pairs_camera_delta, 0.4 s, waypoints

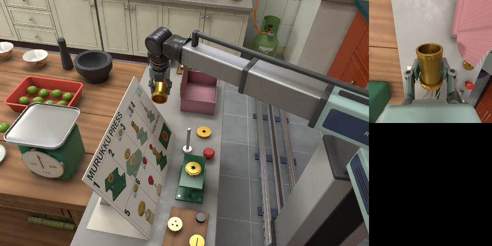R -92 -126 1089, -6 58 81, 100 7 2, 46. Base. Camera 826, 5 -71 -70

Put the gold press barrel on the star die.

position x=+33 y=+14 z=-91 rotation rx=+25.7 ry=-5.3 rz=-3.9 grip=-10 | base forward=+0 left=+0 turn_left=+0.0
